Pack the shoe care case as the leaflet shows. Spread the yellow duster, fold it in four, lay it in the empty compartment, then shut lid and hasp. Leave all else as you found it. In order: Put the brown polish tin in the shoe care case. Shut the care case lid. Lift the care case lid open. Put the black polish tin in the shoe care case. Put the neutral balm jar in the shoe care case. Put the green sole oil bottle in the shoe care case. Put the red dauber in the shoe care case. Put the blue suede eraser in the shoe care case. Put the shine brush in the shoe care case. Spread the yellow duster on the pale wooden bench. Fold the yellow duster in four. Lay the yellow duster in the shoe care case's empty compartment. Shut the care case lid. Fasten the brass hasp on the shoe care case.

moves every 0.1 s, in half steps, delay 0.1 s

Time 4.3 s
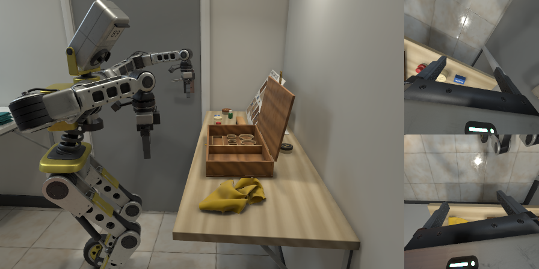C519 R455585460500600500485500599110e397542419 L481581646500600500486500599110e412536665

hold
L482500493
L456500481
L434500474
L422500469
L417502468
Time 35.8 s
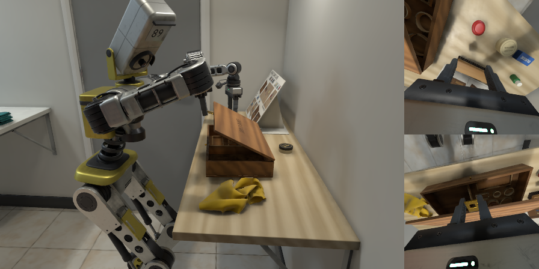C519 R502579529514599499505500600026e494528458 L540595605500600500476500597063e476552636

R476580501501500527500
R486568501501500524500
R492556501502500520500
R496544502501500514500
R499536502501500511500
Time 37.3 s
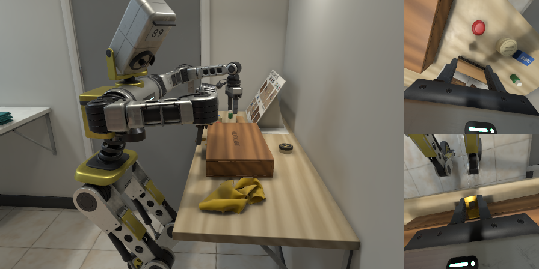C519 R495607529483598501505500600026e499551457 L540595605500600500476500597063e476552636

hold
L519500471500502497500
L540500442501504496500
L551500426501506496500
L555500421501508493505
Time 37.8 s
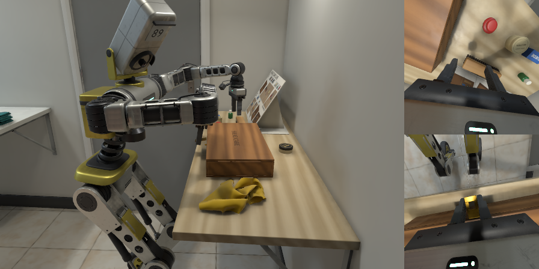C519 R495607529482598501505500600026e499551457 L546595597502600501478500598063e481550633

L556500417502508491500e561474457
L557500415502508491503
L557498415502510491500
L557500415499510492503
L559500413500510490500
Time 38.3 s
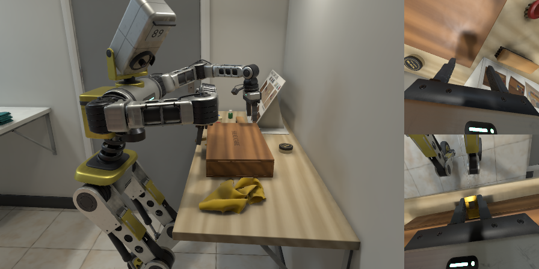C519 R495607529483598501505500600026e499551457 L561595574509600502487500599075e499545620

L559500413500510490500
L559500413500510490500
L560500415499510489500e544490425
L560500415500512487500
L560500415500512487500
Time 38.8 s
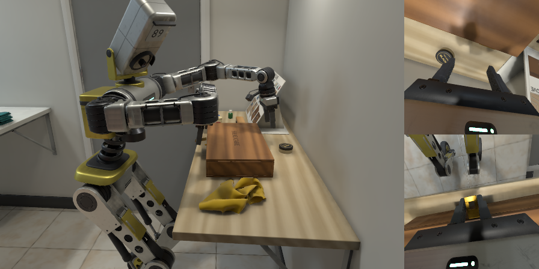C519 R495607529483598501505500600026e499551457 L577595550518598500496500600075e513543600

L556514419499512489500
L549530429500512490500
L534544453
L518550476
L508536494500500497500
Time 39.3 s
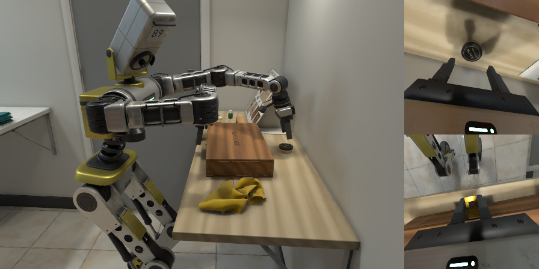C519 R495607529482598501505500600026e499551457 L589603531525597499505500600075e521546580

hold
hold
hold
L496506502
L495516503
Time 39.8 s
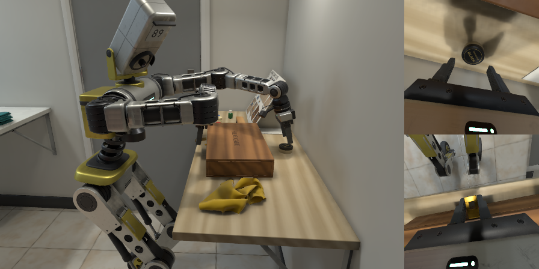C519 R495607529482598501505500600026e499551457 L590606531526597499505500600075e521549579

L496528502
L500536500e500512500
L502532501e501510498
L500522500e500508500
L500516500e499506502
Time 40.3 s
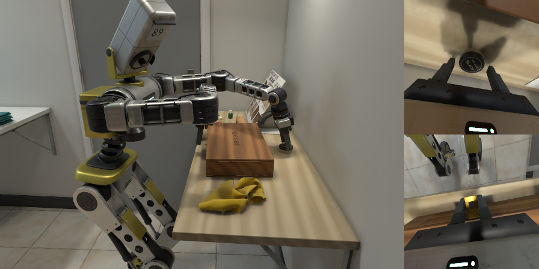C519 R495607529482598501505500600026e499551457 L589613531526597499505500600075e521551580

L500510500e499506502
hold
hold
hold
L500500500500500500473
hold
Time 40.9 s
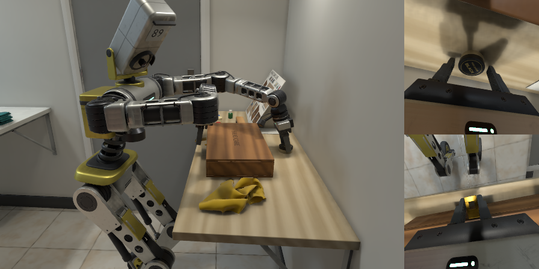C519 R495607529483598501505500600026e499551457 L589615531526597499505500600075e521552580

hold
hold
L500482500
L500448500
L499420504
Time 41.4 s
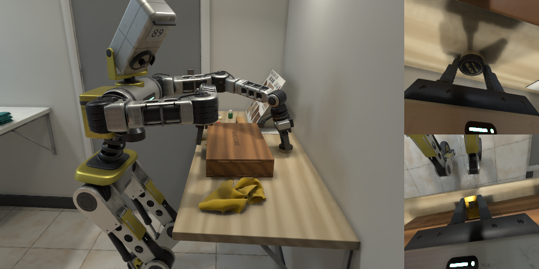C519 R495607529482598501505500600026e499551457 L589613531526597499505500600057e521552580

L495410512e493456512
L483418530499494502500e486452530
L468434554499484502500
L459458578500476500500
L453480588500474500500
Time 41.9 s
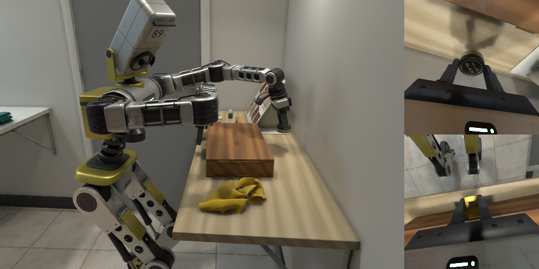C519 R495607529482598501505500600026e499552457 L585592538526597500499500600057e518541588

L449494593502472501500
L448498594500472503500
L448498597500474503500
L448498597500474500500e444504573
L448498594500472500500e441506568
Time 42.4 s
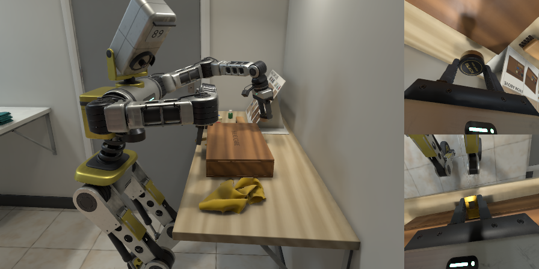C519 R495607529482598501505500600026e499552457 L571589564525597506475500597057e506541610

L448498594500472503500e442514561
L448498594500474503500e436516559
L448498594500474500500
L448498594500472500500
L448498594502472501500
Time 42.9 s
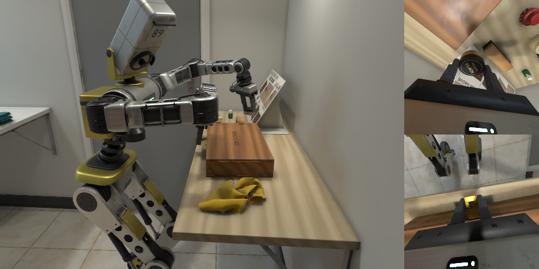C519 R495607529482598501505500600026e499552457 L559588587523597512453501588057e489544628

R503492500500500497500 L448498594502472501500
R504480501499500494500 L448498594502472501500
R507456501500500487500 L454504584500476500500
R510428500499500476500 L464514566500482500500
R518408500498500467500 L476516542502490501500
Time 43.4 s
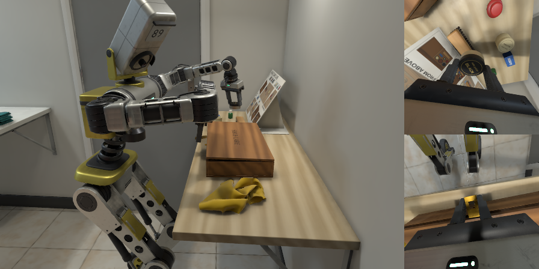C519 R496604529485599501505500600026e499548457 L544587613519597517432500573057e471553637

R527398499498500465500 L490508518502496501500
R535398498498500465500
R543400499498500465500
R551404498498500465500
R559408497498500465500
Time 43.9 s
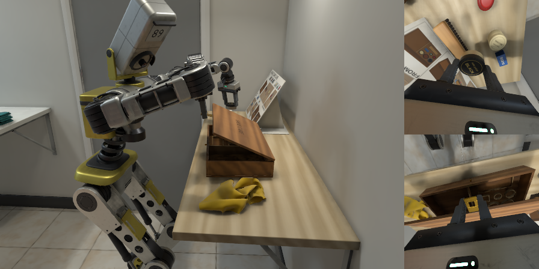C519 R504576529519598499505500600026e494529458 L540590621518597519427500568057e467555639

R567414498499500463500
R575420497499500463500
R581426497499500463500
R586432496498500465500
R592438496499500463500
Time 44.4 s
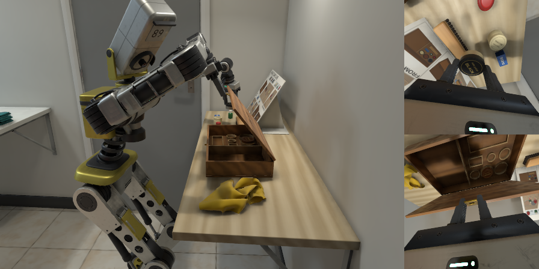C519 R523554528550587497505500600026e489517458 L540590621518597519427500568057e467555639

R596446497499500463500
R600456495498500462500
R605466496498500462500
R599476496498500465500
R588486497500500469500
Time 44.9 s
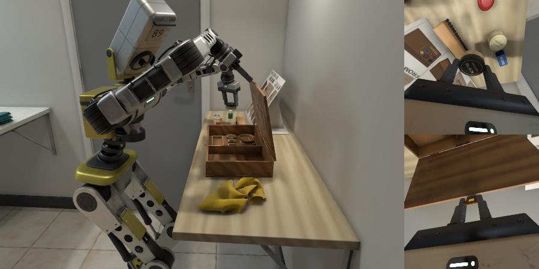C519 R550541526575566496505500600026e487515460 L540590621518597519427500568057e467555639

R571492496499500473500 L499500502
R554498498499500479500
R538500498499500486500
R524500499499500492500
R513500500499500494500
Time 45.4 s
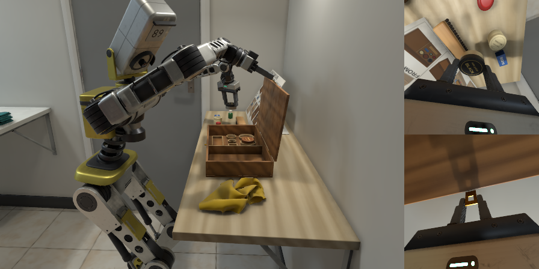C519 R567539525587548495505500600026e489518463 L540590621518597519427500568057e467555639

hold
R500500500
hold
hold
R500500500500500500526 L507500467
R497498500 L515500432
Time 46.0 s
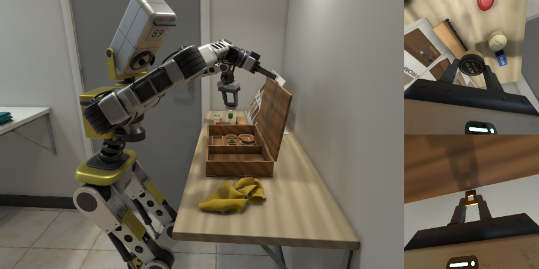C519 R569539525589546495505500600026e490519463 L540590620518597519427500568057e467555639

R484488500 L520498413
R467476502 L522498407
R449460502 L523500403e565466468
R440458500 L523500400e563462464
R440496494501500508500 L523498400
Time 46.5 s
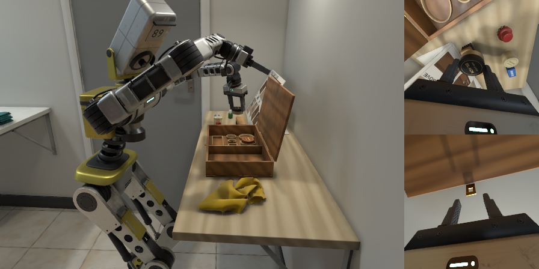C519 R561532526589546495505500600052e487515461 L546590595517597519427500568057e481548633

R446540487502500520500 L522500401
R444568483502500533500 L522512407
R437580479501502540500 L519524417
R431582480501500543500 L514538439
R431582480501500545500 L509548464
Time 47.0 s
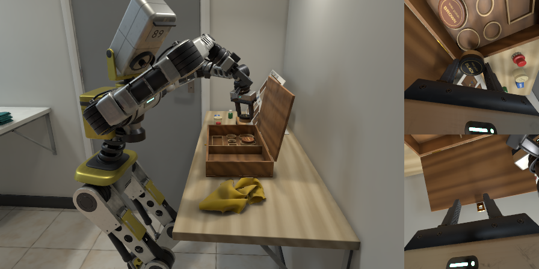C519 R544546522574567496505500600052e487515455 L552594570517597519427500568057e499542619

R431582480502500548500 L504554483
R428584480502500548500 L502550494
R426582480502500551500 L500532500
R424580479503500557500
R426578480503502559500
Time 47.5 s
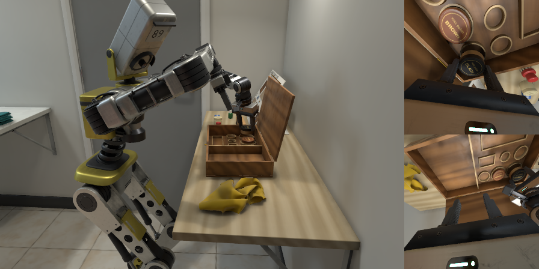C519 R524568516537593498505500600052e491524447 L553605567518597519427500568057e503545616

R429576483503500559500
R445568485501500543500
R465554489501500521500
R483530496
R496510499500500503500
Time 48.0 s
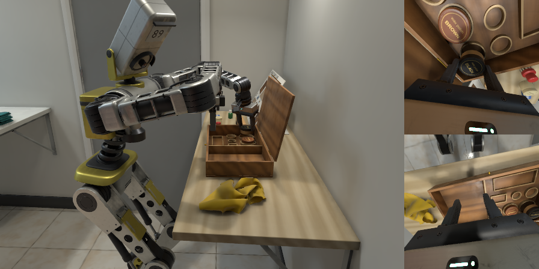C519 R510585512501600500505500600052e495537442 L553605567518597519427500568057e503545616

hold
R500500500
L498502499
L498520499e503498497
L498536499
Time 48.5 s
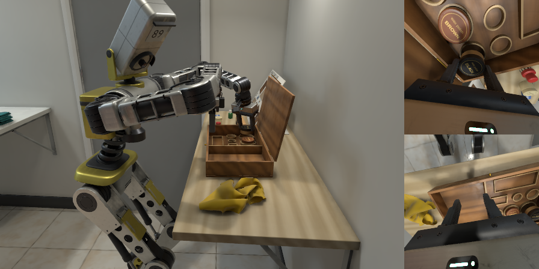C519 R509586512500600500505500600052e495538442 L552606567518597519427500568057e503545616

L500532500
L500524500
L499516502
L500508500
hold
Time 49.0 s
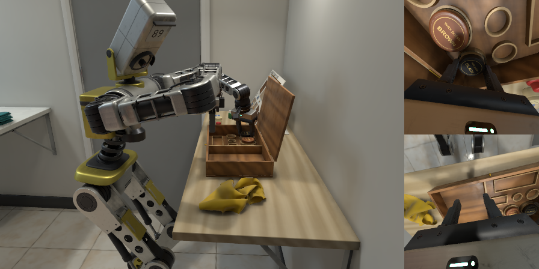C519 R509586512500600500505500600052e495538442 L552613567518597519427500568057e503547616

L500502500
hold
hold
L500502500500500500510
L500502500500500500506
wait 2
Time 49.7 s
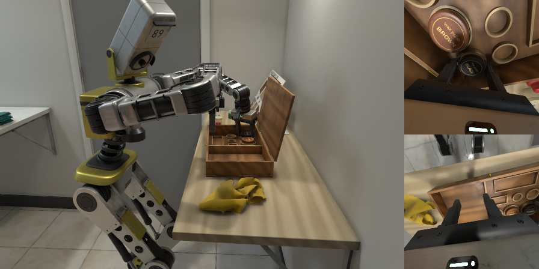C519 R509586512500600500505500600052e495538442 L552613567518597519427500568063e504547616

L500482500
L500452500
L494432511500498500500
L485432531500492500500
L473450555500486500500
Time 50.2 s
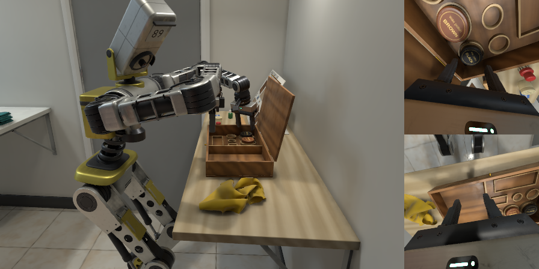C519 R509586512500600500505500600052e495538442 L551602568518597519426500567063e502545617

L463476576500480500500
L458494585500478500500
L456500588500478500500
L456500588502476501500
L456500588500476503500
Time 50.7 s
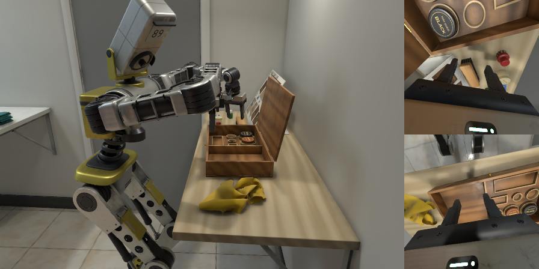C519 R509586512500600500505500600052e495538442 L541597590514597522414501552063e486548630

L456500588500478500500
L456500588500478500500
L456500588502478501500
L456500588502476501500
L460510576502478501500
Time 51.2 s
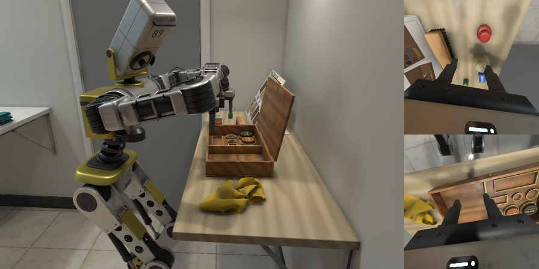C519 R509586512500600500505500600052e495538442 L528597615509597524405500532063e466556639

L471522557500486500500e456528503
L483522536500492500500
L493512515
hold
hold
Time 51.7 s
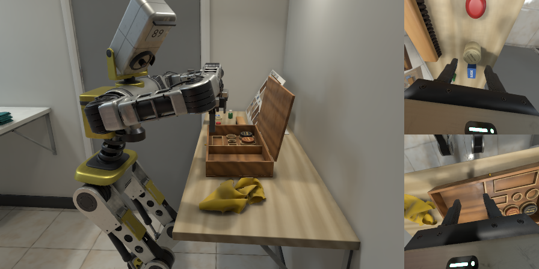C519 R509586512500600500505500600052e495538442 L523601626506597525403500522063e455562641

hold
L501510498
L501524498
L501534498
L498536499
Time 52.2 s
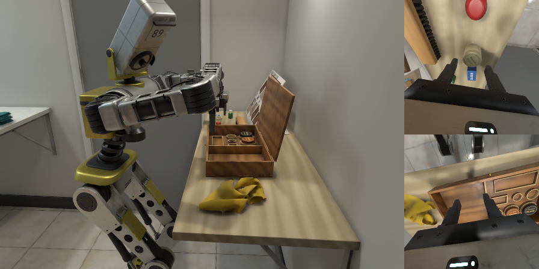C519 R509586512500600500505500600052e495538442 L523605626506597525403500522063e455562641

L498530499
L500524500
L500516500
L500508500
hold
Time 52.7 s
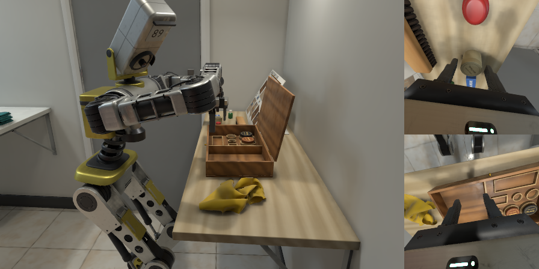C519 R509586512500600500505500600052e495538442 L523611625506597525403500522063e454562641

hold
L500500500500500500472
hold
hold
hold
L500494500
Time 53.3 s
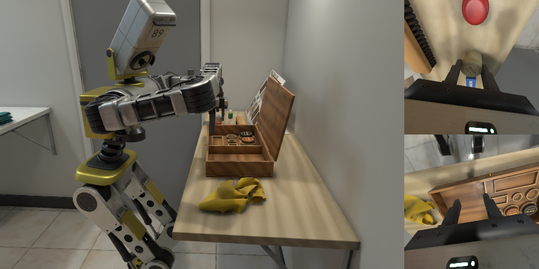C519 R509586512500600500505500600052e495538442 L523612625506597525403500522044e454562641

L501464498
L502432494
L507416479
L512420461500502500500
L521442434502508501500
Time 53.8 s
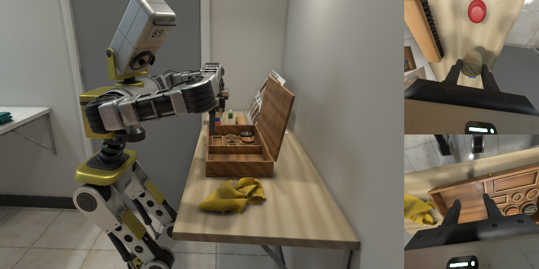C519 R509586512500600500505500600052e495538442 L523599623506597525403501522044e456560640

L527468411502512501500
L530488398500512500500
L531496396498512499500
L531498396499512502500e581460465
L531500396499510502500e578454458
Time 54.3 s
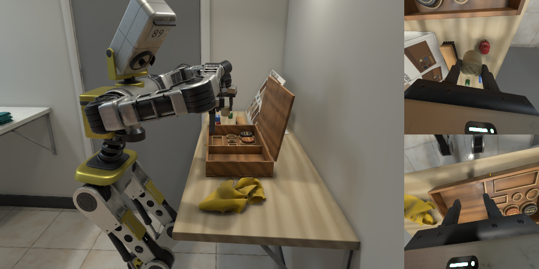C519 R509586512500600500505500600052e496538442 L531591597509596525406500533044e476551636

L531500396498510499500
L530500398498510499500
L530500398500512500500
L531500396500512500500
L531500396498512499500
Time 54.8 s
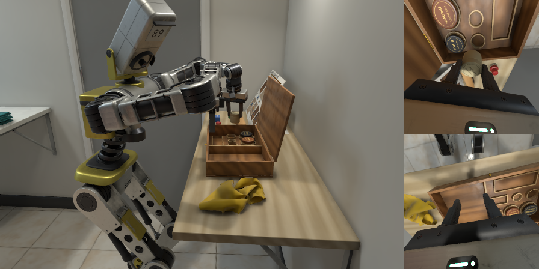C519 R509586512500600500505500600052e495538442 L540591568511596524409499543044e498541620

L531500396498512499500e558478418
L531502396498512499500e551480413
L532504399498512499500
L524518414500510500500
L518534434500508500500
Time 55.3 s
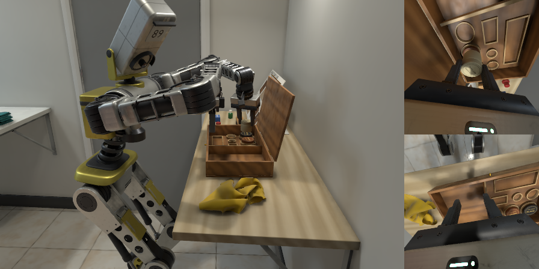C519 R509586512500600500505500600052e495538442 L548592540513597522415500552044e513536597

L512546461
L508550481
L502534494
hold
hold
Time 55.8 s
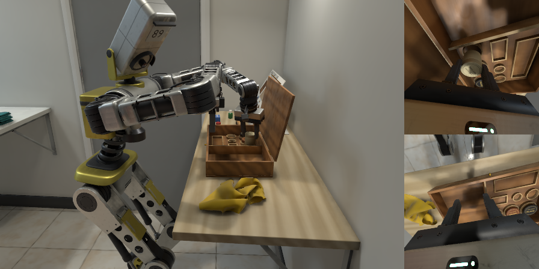C519 R509586512500600500505500600052e495538442 L550602532514597522416500554044e518541587

hold
L501518498
L500536497
L498536499
L500524500e501504498
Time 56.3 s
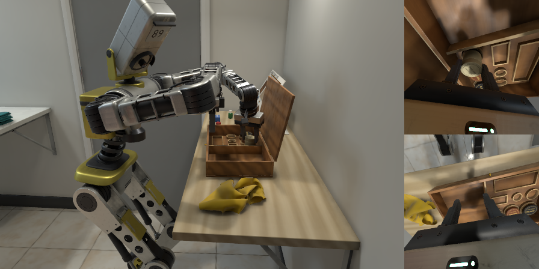C519 R509586512500600500505500600052e495538442 L550607531514597522416500554044e519543587

L500514500
L500508500
L500504500
hold
hold
L500500500500500500510
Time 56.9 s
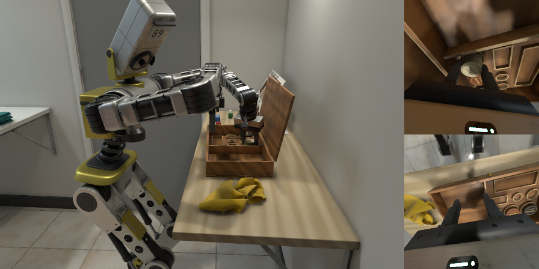C519 R509586512500600500505500600052e495538442 L550610531514597522416500554044e519544586

L500500500500500500507
hold
hold
L499482504
L500448513
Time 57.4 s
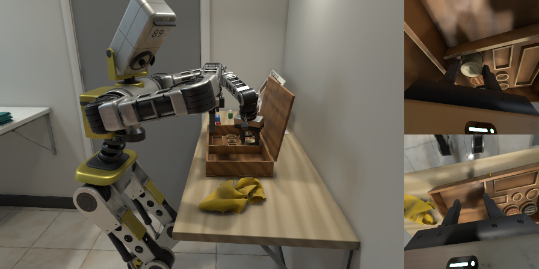C519 R509586512500600500505500600052e495538442 L550610532514597522416500554051e519544586

L499436530498494499500
L496450549497482500500
L495470569496472502497
L494486586494466501500e467496569
L492494597494464501500
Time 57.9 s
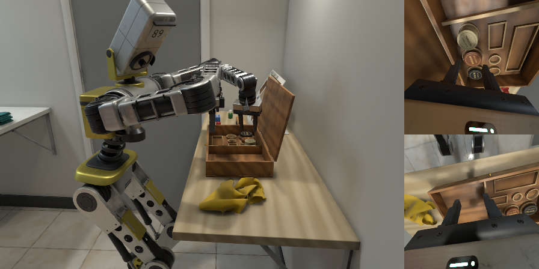C519 R509586512500600500505500600052e495538442 L549597544511597521409501541048e515540596

L491498602493462502500
L493500603493462502497
L494502604496464502500
L493500603496464502500
L493500603494462501500
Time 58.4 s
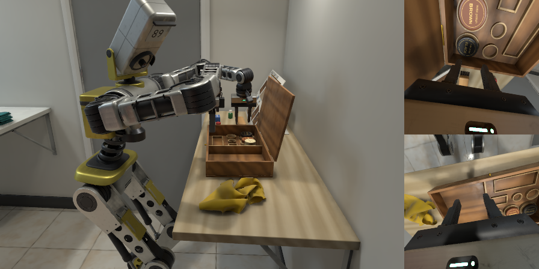C519 R509586512500600500505500600052e495538442 L547597573502598517400501506045e501543617

L494500601494462501500e445514548
L494500601494464501500e446508541
L494500601494464501497
L496500603496464499500
L496500603495464496500
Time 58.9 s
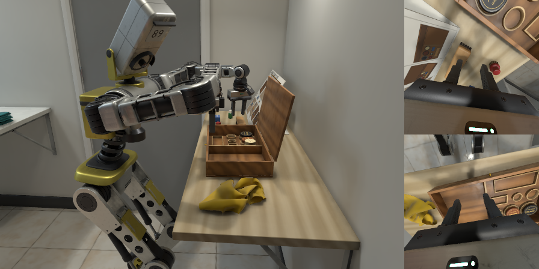C519 R509586512500600500505500600052e495538442 L546597601497599511404500471042e486547630

L496500603495462496500
L496502603495462496500
L496502603495464496500
L496500603497464497500
L496500603497464497500
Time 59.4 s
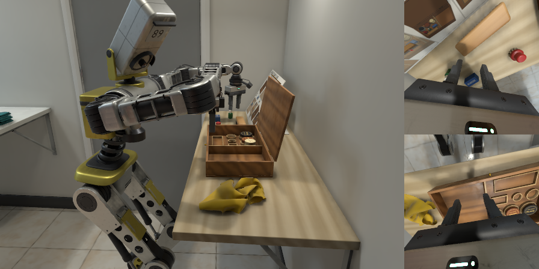C519 R509586512500600500505500600052e495538442 L545597630498600504421501439042e476552636

L495500597497464495500
L495502587497462495500
L497510573497470497500
L500520557498482499500
L501520537501492498500
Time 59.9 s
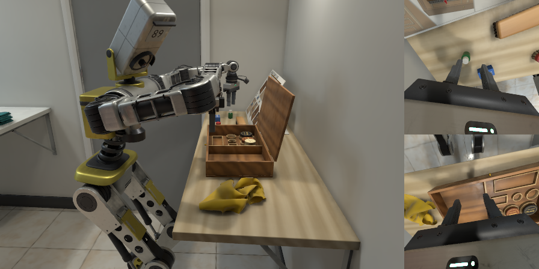C519 R509586512500600500505500600052e495538442 L543599654500600500444499417042e474553636

L501510514
hold
L500500500500500500500
L500500500
hold
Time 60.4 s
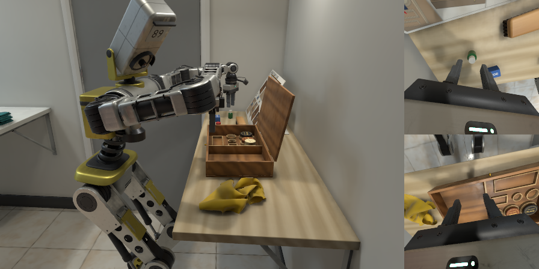C519 R509586512500600500505500600052e495538442 L543601657500600500445500416042e475553636

hold
hold
L501500498
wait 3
L501524498
L503548497
L501552498
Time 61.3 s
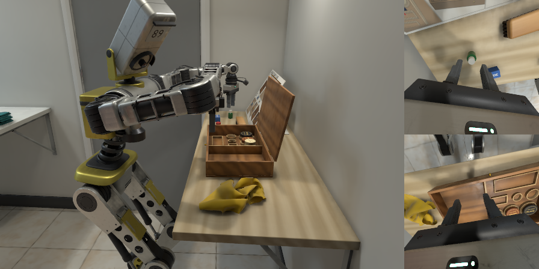C519 R509586512500600500505500600052e495538442 L544603656500600500445500416042e475554636

L500542500
L499532502
L499524502
L500514500
L500508500
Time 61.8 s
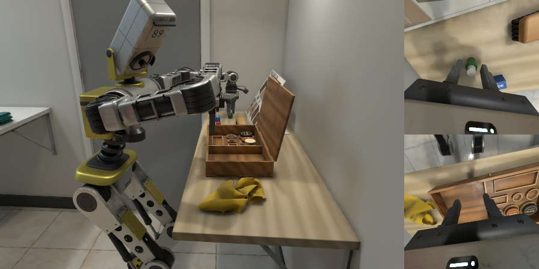C519 R509586512500600500505500600052e495538442 L544614656500600500445500416042e475555636

hold
hold
L500500500500500500474
hold
hold
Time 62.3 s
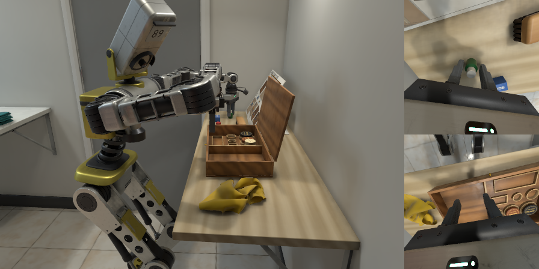C519 R509586512500600500505500600052e495538442 L544615656500600500445500416026e475555636

hold
L500494500
L500464500
L501430496
L500418482500502500500
L497424466500506500500
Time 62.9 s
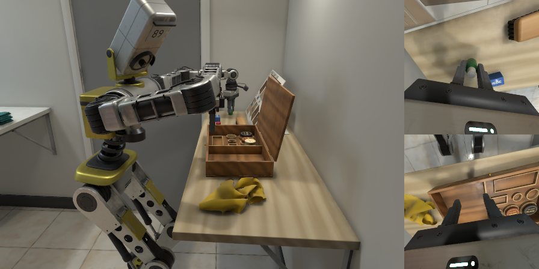C519 R509586512500600500505500600052e495538442 L544607656500600500445500416026e475554636

L494444448500518500500
L492466434499532502500
L493486421499538502500
L494496410499538502500
L491500404499536502500
